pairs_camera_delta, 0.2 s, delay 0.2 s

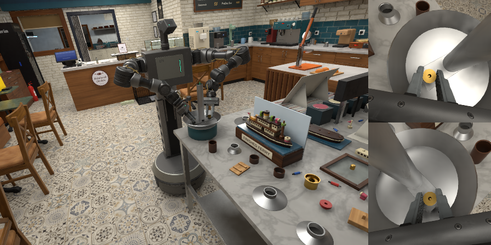R 62 -20 1277, 67 70 24, -14 45 -88, 25. L 171 -48 1317, -10 98 -16, -95 -5 30, 24. Base. Camera 680, -9 -89 -44

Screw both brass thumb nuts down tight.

R: position x=+0 y=+0 z=+2 rotation rx=+3.1 ry=+25.4 rz=+12.7 grip=-10 | L: position x=+0 y=+0 z=+0 rotation rx=+3.4 ry=+32.8 rz=+16.4 grip=-10 | base forward=+0 left=+0 turn_left=+0.0
